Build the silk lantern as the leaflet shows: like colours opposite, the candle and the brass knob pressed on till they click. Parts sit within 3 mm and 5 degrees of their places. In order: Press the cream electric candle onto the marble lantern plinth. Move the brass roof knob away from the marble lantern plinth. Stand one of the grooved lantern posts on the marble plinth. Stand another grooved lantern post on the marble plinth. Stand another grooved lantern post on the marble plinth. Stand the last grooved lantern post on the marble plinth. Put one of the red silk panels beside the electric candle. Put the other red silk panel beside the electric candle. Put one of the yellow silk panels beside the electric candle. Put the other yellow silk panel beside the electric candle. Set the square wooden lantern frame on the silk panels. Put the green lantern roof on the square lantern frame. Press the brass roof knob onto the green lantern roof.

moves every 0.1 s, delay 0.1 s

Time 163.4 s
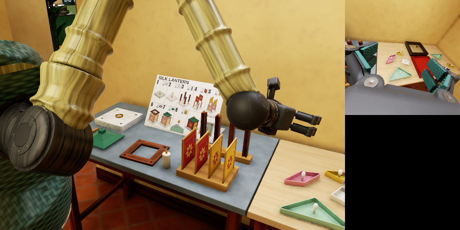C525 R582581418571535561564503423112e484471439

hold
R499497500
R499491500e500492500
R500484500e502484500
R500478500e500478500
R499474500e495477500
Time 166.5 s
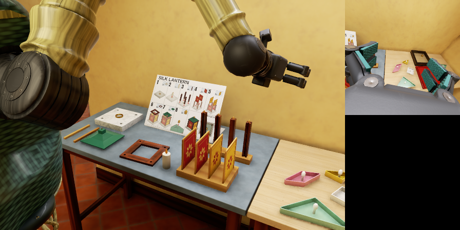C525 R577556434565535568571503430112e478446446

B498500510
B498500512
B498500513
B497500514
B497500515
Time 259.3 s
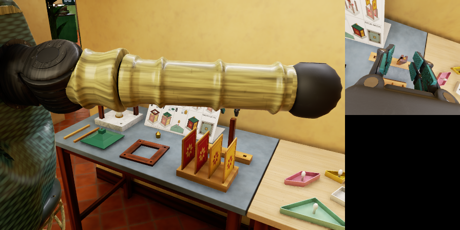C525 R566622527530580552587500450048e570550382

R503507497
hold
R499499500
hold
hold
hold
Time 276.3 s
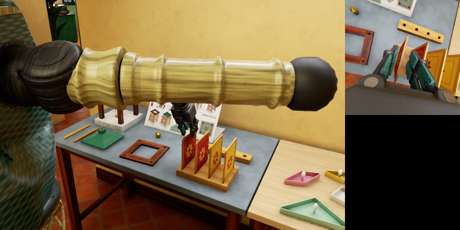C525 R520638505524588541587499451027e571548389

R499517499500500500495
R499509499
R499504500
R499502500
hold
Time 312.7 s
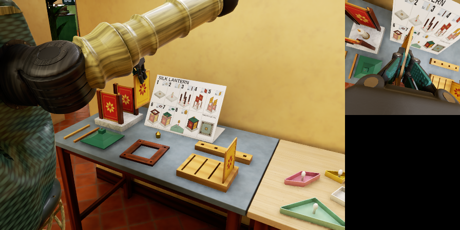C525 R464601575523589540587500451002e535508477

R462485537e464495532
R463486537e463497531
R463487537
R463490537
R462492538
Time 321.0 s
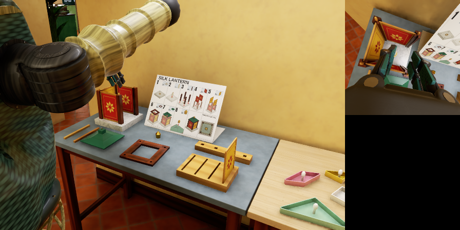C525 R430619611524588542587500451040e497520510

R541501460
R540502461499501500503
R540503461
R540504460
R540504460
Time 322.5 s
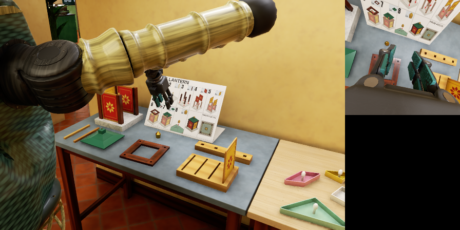C525 R495623546523588541587500451043e558520445

R539503461e522521437
R539503461e519525434
R538504462e515529433
R538503462e510536431
R537503463
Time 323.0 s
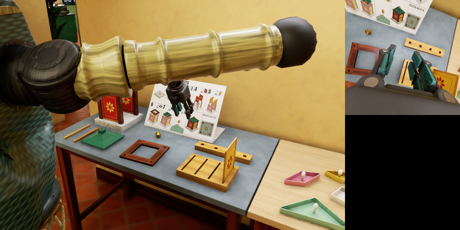C525 R517625525523588541587500451043e570534409

R537503464
R535503464
R535503464e489542437
R536503464499501499500e485540440
R535503466e483535445
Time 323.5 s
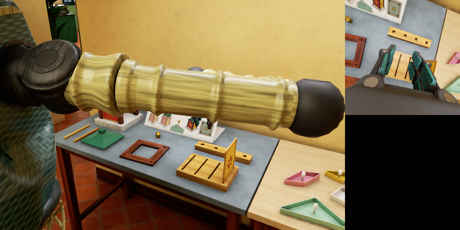C525 R537627505523588541587500451043e568558371

R531503469
R527503473
R523503477
R519503482
R515505486
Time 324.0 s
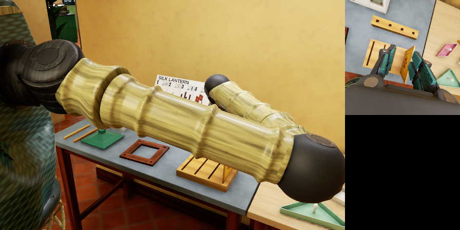C525 R553628488523588540587500451043e559574346

R510507490
R506509494
R502507497
hold
hold
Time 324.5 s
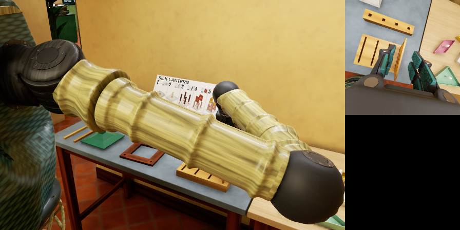C525 R559632483524588540587499450043e555577340

R500499500
hold
hold
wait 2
R499501500
R499508500
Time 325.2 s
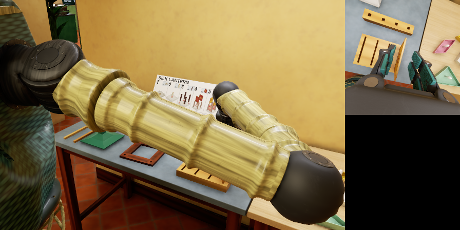C525 R559632483524588540587499450043e555577340

R499517500500500500484
R499525500
R499528500500500500476
R499522500
R499514500500500500496
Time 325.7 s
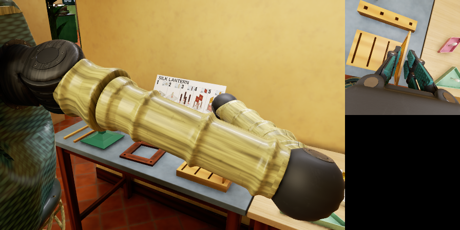C525 R559644483524589540587499450019e556576341

R499508500
R499504500
R500501500
R500500500
R499500500500500500497
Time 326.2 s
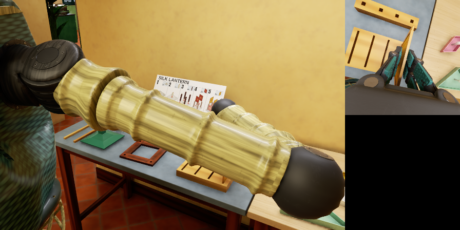C525 R559647483524589540587499450015e556576342

hold
R500499500500500500488
R500499500
hold
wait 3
R499490500
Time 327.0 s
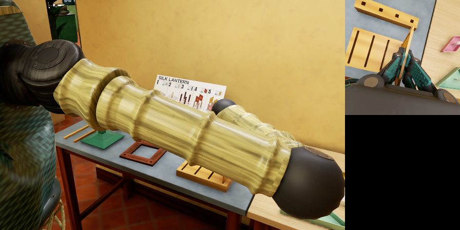C525 R559647483524589540587499450002e556576342

R499480500
R498474500
R496471503
R488472513
R479474524
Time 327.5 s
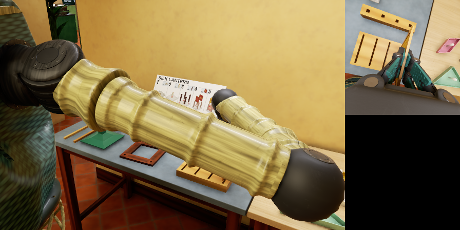C525 R558637483524588540587499450002e556576341

R470479533
R465485537
R465487537
R464486537
R463486538
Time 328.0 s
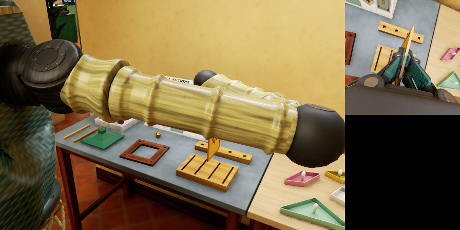C525 R543627501524589540587499450002e567562364

R464487538
R464487538
R464486538
R464486538
R464486538501499501500
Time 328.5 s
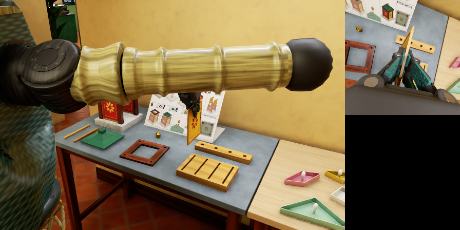C525 R524620521524589540587499450002e571538400

R464487537
R465487537
R464486538
R464486538e479480553
R464487537
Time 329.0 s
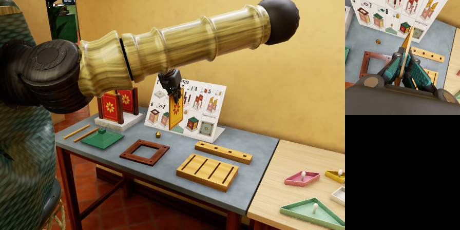C525 R505612543523588540587500450002e563520433

R465487537
R465486537
R464487537
R464487538
R464487538
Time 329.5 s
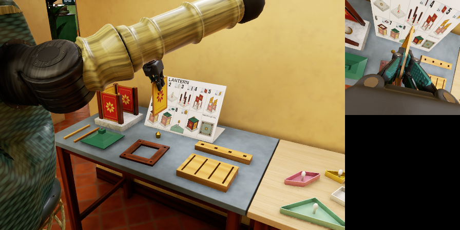C525 R485606563523589540587500450002e549510459

R465486537
R465486537
R465487537e468496534
R464487537e468497532
R466487536e467498531
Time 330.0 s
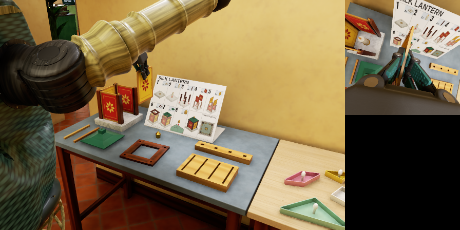C525 R466599584523589540587499450002e531505480

R467487535
R471490531
R474490527
R478492523
R481494520
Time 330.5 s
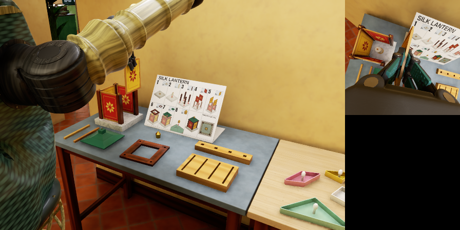C525 R449592603524589540587499450002e513504495

R485497516
R488499513
R492503508
R495506504
R498506501
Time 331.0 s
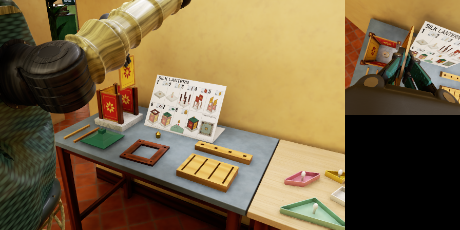C525 R442592611524588540587500451002e504505502

hold
hold
R499499500
hold
hold
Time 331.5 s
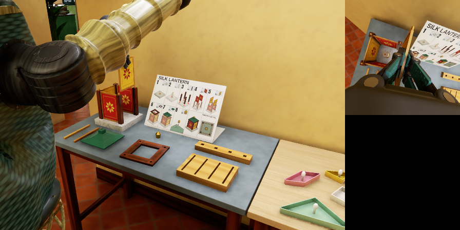C525 R441593612523588541587500451002e504506502

hold
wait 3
R499501501
R498501503
R498502504
R498502504
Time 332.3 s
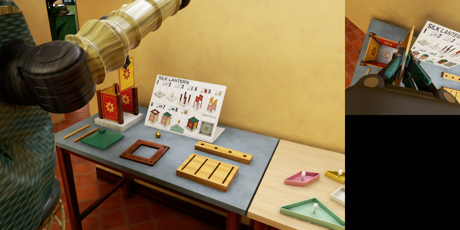C525 R441594612523588541587500451002e503507503

R498502503
R498501503
R497501503
R497502503
R498503502
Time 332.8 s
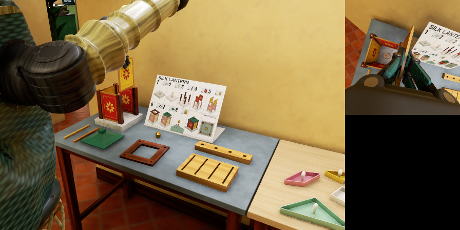C525 R440595614523588541587500451002e501508504

R499504501
R500504500
R500504500
R500504500
R499504500
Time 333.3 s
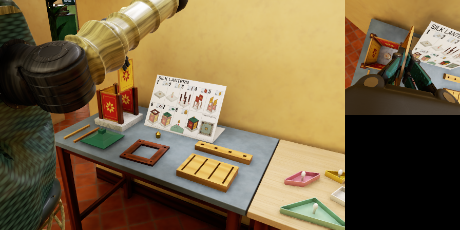C525 R440597615523588541587500451002e501509505

R499505500
R500505500
R500504500
R500504499
hold
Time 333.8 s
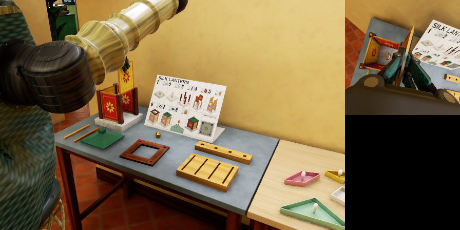C525 R440599615523588541587500451002e501510505

R499501500
hold
hold
R500508500
R500519500
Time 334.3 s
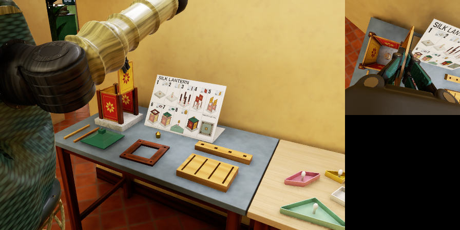C525 R439600615523588541587500451002e500510506

R500531500
R500539500
R500544499
R500543499
R500544499
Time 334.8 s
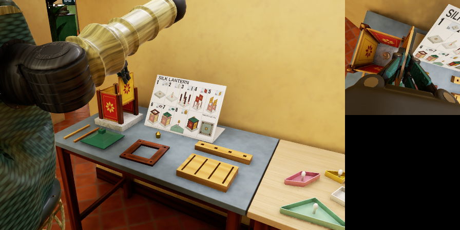C525 R440618615524588541587500451002e499519509

R499541500
R499534500e497524506
R500525500e499517503
R500517499
R500511499
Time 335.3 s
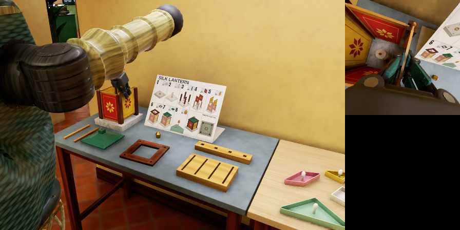C525 R440638615524588540587499451002e497531512

R500506500
hold
hold
R500502499
R500501499499500500534
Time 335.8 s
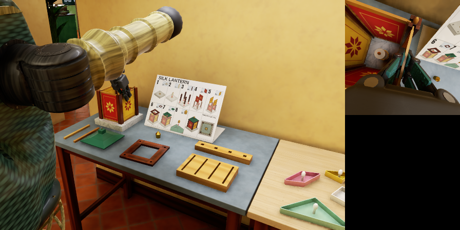C525 R440640615523588541587500451002e496532513

hold
R499500500
hold
R500497500
R500491500
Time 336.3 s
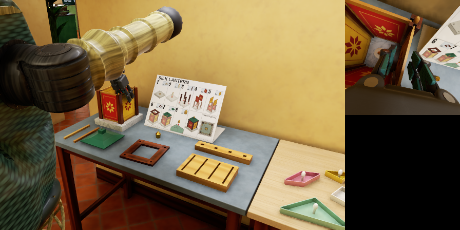C525 R439640615523589540587499451040e496532513

R500482500
R500474499
R501469497500500500503
R505468490
R510468482500500500505
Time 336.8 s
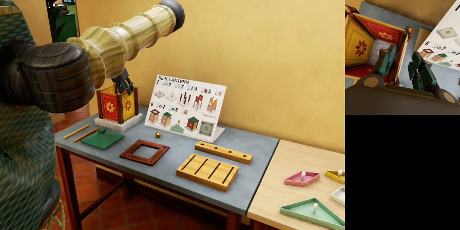C525 R440628614523588540587500451043e498526511

R517476470500499500500
R523485461500499500504
R525498459500499500500
R524509459
R523520460499499500500
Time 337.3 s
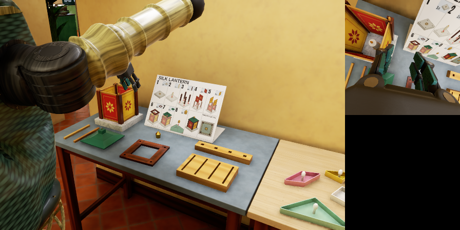C525 R451620595522588542588500452052e514515499

R522525461500499499504e529510480
R522527462500499499500
R522527462
R522528462499499500500
R521527462500499500503
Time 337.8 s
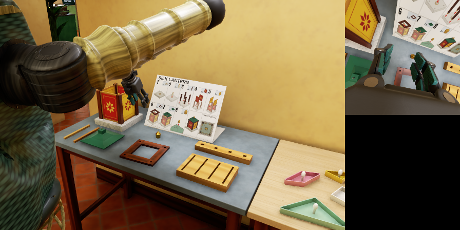C525 R463634574522588542589500454056e529520487

R522527462500499500500
R522527462
R522527462500499500500
R522527462500499500503
R520525464
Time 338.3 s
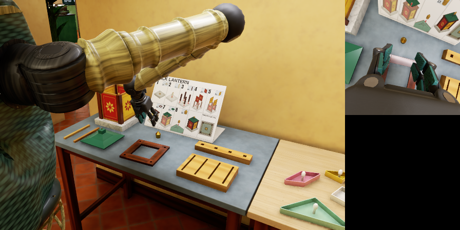C525 R475649553521588543590500456061e543528475

R519524466
R517521471500499499500
R514518475
R511514480
R509511483500500500503
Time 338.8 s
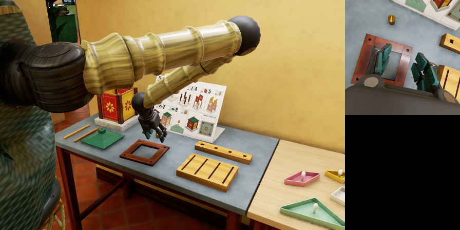C525 R484660537521587544590500457062e552535463

R506508488500500500503
R504505492
R502503496
hold
hold
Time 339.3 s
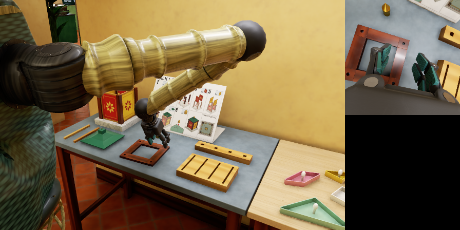C525 R487664532521587544590500457065e555538458

hold
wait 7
R499507500
R499516500499500500490
R499522500
R500524500500500500490
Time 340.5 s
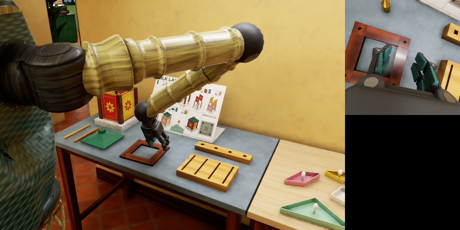C525 R487668532521588543590499457055e554540460

R500519499
R500511500500500500496
R499506500
R499503500
R499501500
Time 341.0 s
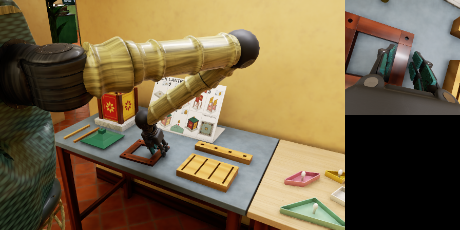C525 R487676532521588543590499457046e553545463

hold
R500500500500500500497
hold
R499499499500500500460
R499499499500500500460
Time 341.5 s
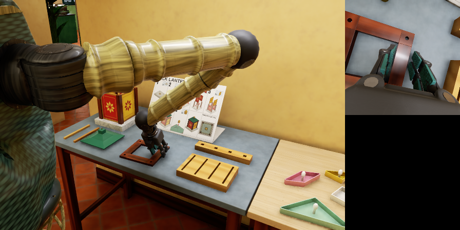C525 R487677532521588543590499457040e553545463

R500499500500500500464
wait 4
R499500500
hold
hold
R499490500
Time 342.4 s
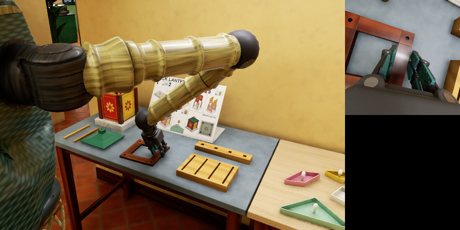C525 R487677532521588543590499457035e553545463

R499479501
R496468506
R492461512
R488457521
R485458527
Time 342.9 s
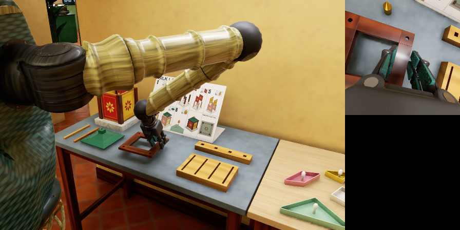C525 R486664535521588543590499457035e553538461

R483459530500501500500
R483460529e488479513
R483459529501501500500
R484459530
R484460530
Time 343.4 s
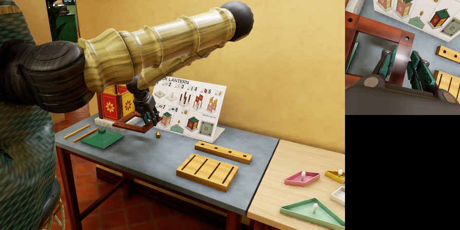C525 R477642550522588543590499456035e547524468

R482460531500501501500
R482463532
R480467535501501500500
R478477539501501500500
R475487543
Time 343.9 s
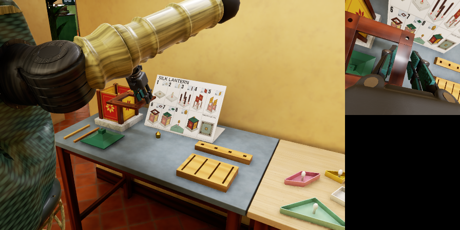C525 R468622568523588542589499454035e536513477

R475495545501501501500
R475498546501501501500
R475499544
R476499543501501500500
R478499540
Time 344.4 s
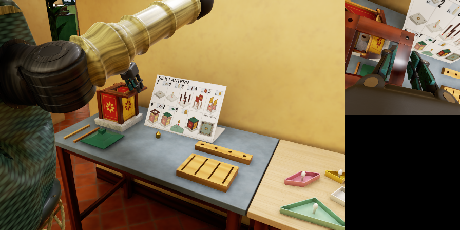C525 R455618593523588541588499453035e518513495

R481500535e475511520
R484500530501501501500e479513517
R486500526
R489500521
R490501516
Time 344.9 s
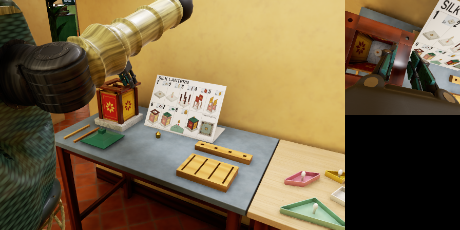C525 R445618612524588541587499451035e504518506

R493502511
R496501508
R499500504
R499500501
hold
